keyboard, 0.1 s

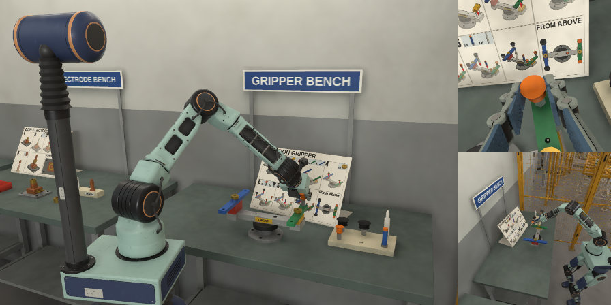R 273 572 1500, 33 61 72, 91 0 -42, 29. Base. Camera 1581, -1 25 97, 100 3 0

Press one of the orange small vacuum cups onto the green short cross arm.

> f2 x15
